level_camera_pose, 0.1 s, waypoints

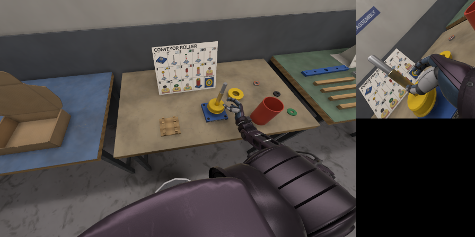R 270 554 447, -78 1 63, 63 0 78, 36, tips 13 15 104, 20 64 106, 5 63 105, -8 34 55, -18 33 49. Base. Camera 693, 0 85 53, 100 0 0
R568639362422501563563500578036t500500500i500500500m500500500r500500500l500500500 B500500500

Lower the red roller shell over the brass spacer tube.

R568639361422501563563500578037t500499500i499501500l501500500 B500501500
